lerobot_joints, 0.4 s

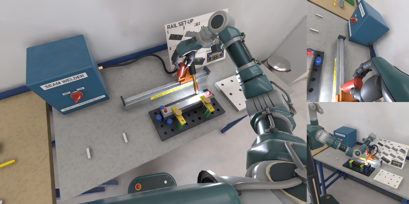R joints 46 41 -28 81 82 -89 -55, 577 -216 221, 0 -1 -100, 26 96 -1, 22, tips 15 28 125, 24 62 126, 6 66 126, -10 43 56, -22 42 51. Torso joints 845. Base. Head -9 59. Camera 122 -13 700, 50 -7 -86, -15 -99 0
{"j1.pos": 45.6, "j2.pos": 40.9, "j3.pos": -27.6, "j4.pos": 81.1, "j5.pos": 82.0, "j6.pos": -89.0, "j7.pos": -54.7, "grip.pos": 22, "thumb_x.pos": 15.2, "thumb_y.pos": 27.5, "thumb_z.pos": 124.7, "index_x.pos": 23.6, "index_y.pos": 62.4, "index_z.pos": 125.6, "middle_x.pos": 6.5, "middle_y.pos": 65.6, "middle_z.pos": 126.1, "ring_x.pos": -10.0, "ring_y.pos": 43.3, "ring_z.pos": 55.8, "little_x.pos": -21.8, "little_y.pos": 41.7, "little_z.pos": 50.7, "t1.pos": 845.4, "forward.pos": 0.0, "left.pos": 0.0, "turn_left.pos": 0.0, "pan.pos": -8.6, "tilt.pos": 59.3}

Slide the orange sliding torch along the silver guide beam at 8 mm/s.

{"j1.pos": 45.9, "j2.pos": 41.3, "j3.pos": -27.4, "j4.pos": 80.4, "j5.pos": 82.1, "j6.pos": -89.3, "j7.pos": -55.3, "grip.pos": 7, "thumb_x.pos": 16.5, "thumb_y.pos": 44.5, "thumb_z.pos": 119.8, "index_x.pos": 21.2, "index_y.pos": 49.3, "index_z.pos": 121.2, "middle_x.pos": 5.9, "middle_y.pos": 49.9, "middle_z.pos": 119.3, "ring_x.pos": -10.0, "ring_y.pos": 42.9, "ring_z.pos": 55.7, "little_x.pos": -21.1, "little_y.pos": 40.9, "little_z.pos": 51.4, "t1.pos": 845.4, "forward.pos": 0.0, "left.pos": 0.1, "turn_left.pos": 0.0, "pan.pos": -8.6, "tilt.pos": 59.2}
